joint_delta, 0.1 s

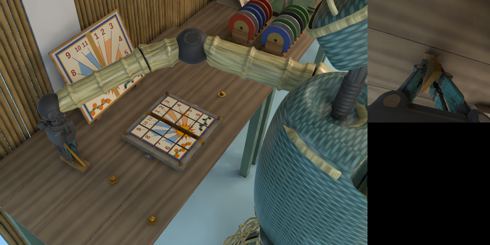R joints 98 -19 67 54 -69 -74 59, 749 400 48, 0 0 -100, 18 -98 0, 17. Torso joints 647. Base. Camera -109 682 1095, 47 -48 -74, -71 -71 0

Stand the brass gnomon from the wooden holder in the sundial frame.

R500500500500500500500483 B500500500
